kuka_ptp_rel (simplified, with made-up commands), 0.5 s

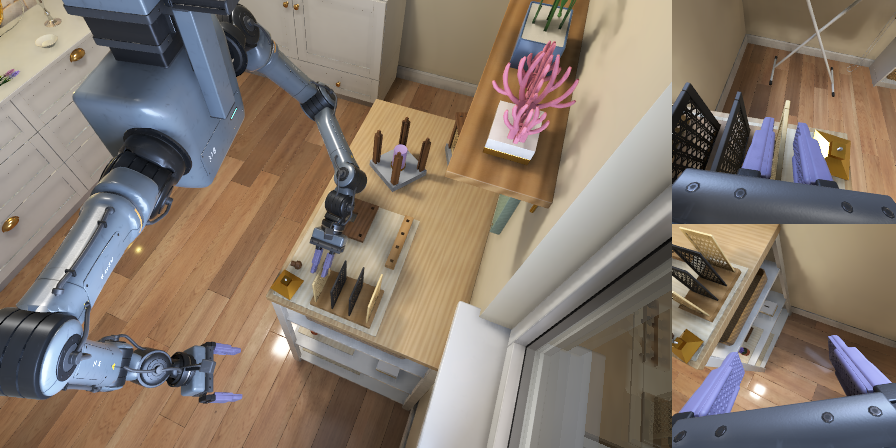R joints -31 116 -70 128 50 -2 -112, 212 -456 1062, 58 24 -77, 37 -93 -1, 94. L joints 31 23 -69 91 -48 -10 -156, 324 -107 961, -13 -76 -64, -98 18 -1, 24. Torso joints 699. Base. Camera 507 -608 2045, -13 52 -84, 97 23 -2

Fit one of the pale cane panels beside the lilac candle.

L: PTP_REL {A1 0.01, A2 -0.05, A3 -0.07, A4 -0.31, A5 0.06, A6 0.26, A7 -0.21}
L: GRIP(0.0)
